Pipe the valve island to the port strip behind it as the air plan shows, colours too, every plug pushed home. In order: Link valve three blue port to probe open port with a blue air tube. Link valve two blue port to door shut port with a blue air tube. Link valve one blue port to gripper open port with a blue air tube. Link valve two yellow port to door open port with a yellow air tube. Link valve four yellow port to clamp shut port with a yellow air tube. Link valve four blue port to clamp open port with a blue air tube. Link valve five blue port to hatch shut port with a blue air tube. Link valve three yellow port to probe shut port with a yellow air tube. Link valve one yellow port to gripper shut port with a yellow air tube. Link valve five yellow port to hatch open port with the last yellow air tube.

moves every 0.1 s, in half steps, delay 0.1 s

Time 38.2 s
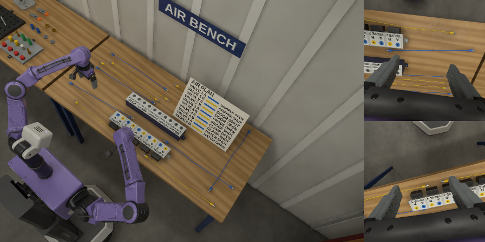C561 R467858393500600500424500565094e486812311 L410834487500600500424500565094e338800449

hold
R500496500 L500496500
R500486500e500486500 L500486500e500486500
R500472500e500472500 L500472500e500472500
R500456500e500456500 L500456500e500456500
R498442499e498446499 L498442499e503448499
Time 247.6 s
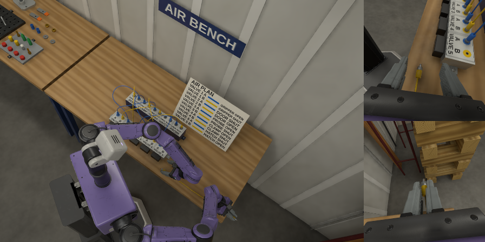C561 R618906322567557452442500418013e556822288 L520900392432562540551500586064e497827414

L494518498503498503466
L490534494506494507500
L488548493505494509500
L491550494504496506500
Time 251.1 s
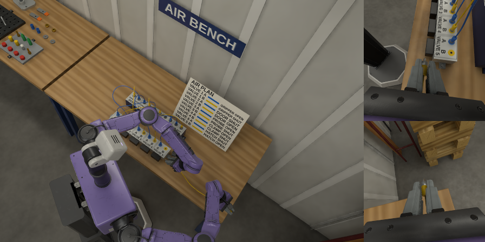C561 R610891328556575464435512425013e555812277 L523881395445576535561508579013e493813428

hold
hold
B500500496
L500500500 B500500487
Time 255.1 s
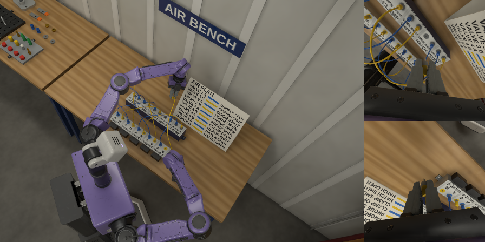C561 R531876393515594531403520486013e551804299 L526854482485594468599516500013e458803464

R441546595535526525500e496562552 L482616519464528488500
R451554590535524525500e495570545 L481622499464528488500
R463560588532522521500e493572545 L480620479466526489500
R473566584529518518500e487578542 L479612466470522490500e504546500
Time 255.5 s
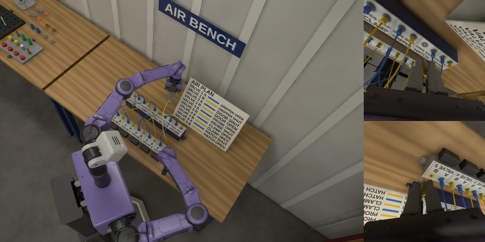C561 R523883406508589545400509501013e551811306 L523871484485587454598508484013e461811463

R485566571523514513500e487556527 L480594458478516491500e487556506
R495558561516510509500e482562534 L483572457483512493500
R502548544 L487552463
R502540533 L489538468
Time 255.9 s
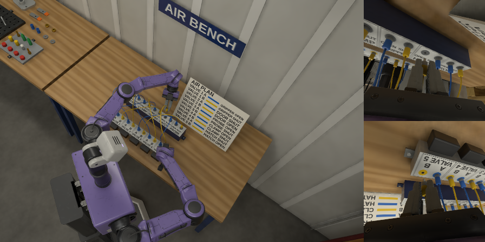C561 R520893418505584555400500509013e548822313 L520886478484581444596501474013e461820464

R503526519 L496522479
hold
hold
hold
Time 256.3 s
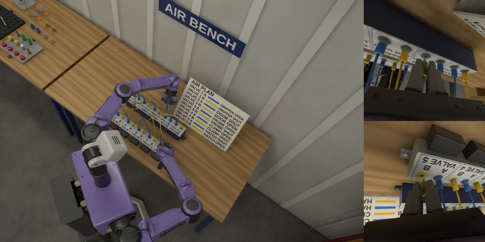C561 R520897422505583555400500510013e546827316 L519890475484581443596500473013e458823465

R500500500 L498500499
hold
R503502499 L499502497
R503504497 L501502496
R506506496 L502504494
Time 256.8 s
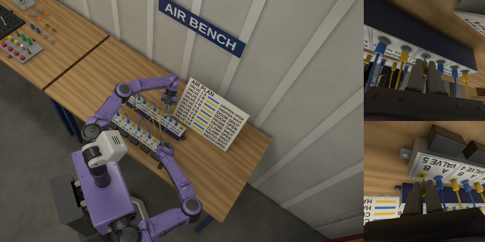C561 R520897421506583555400500510013e546827316 L519890474484581443596500473013e458823465

L501504496
R503506499 L501506498
R500510500 L500510500
R498516499 L500516500
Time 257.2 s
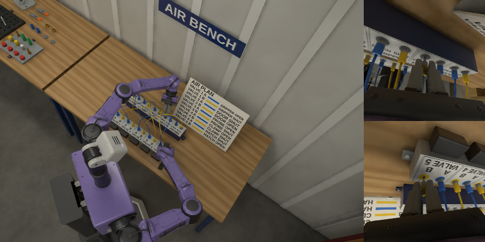C561 R521898421506583555400500510013e547827316 L519891474484581443596500473013e458823465

R498520499 L500520500
R501522498 L498522499
R501526498 L500526500
R500526500 L500526500
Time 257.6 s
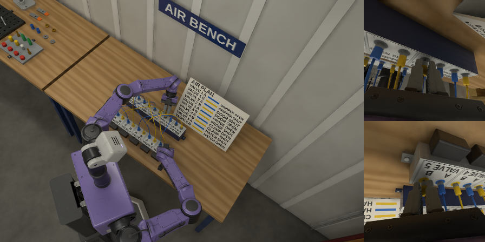C561 R521900421506582556400500510013e546828316 L519893474485581443596499473013e459824464

R502526501 L500528500
R502518501 L500518500
R500502500 L500504500
R500496500 L500498500
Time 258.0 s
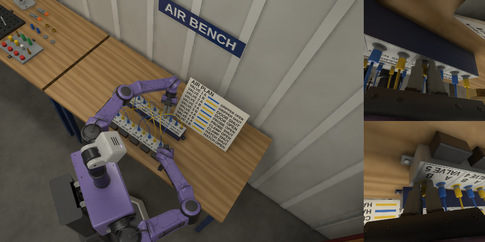C561 R521902421506582557400500510013e546829316 L519894474485581443596499473013e460825464

hold
hold
hold
hold
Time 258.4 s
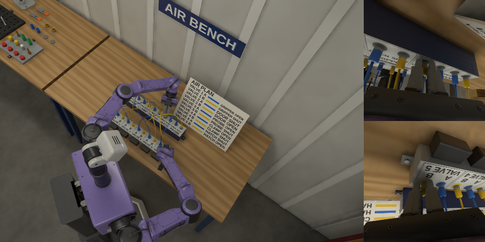C561 R521901421506583555400500510013e546828316 L519894474484581443596500473013e459825464

hold
R501496498502500501513 L500498500500500500513
hold
hold
hold
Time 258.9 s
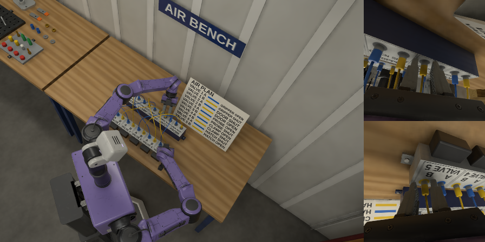C561 R521901421505583556400500510026e546828316 L519894474484581443596500473026e459825464

R500490496e503498497 L500490504
R499472487e510486487 L504470512
R496446477e516470476 L507446524
R493422465e520454467 L511420537503500499500
